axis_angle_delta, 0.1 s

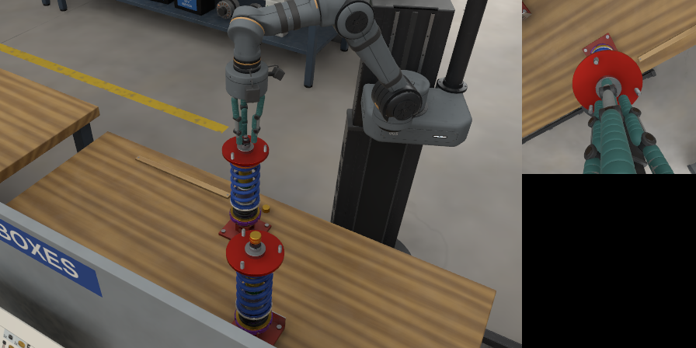R 325 -430 354, 0 -1 -100, -20 -98 1, 28. Base. Camera 1411 -310 1159, -76 -5 -65, -9 100 2

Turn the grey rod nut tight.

position: 0.0 0.0 0.0; rotation: 0.00 0.00 1.00 27.3
base: 0.0 0.0 0.0
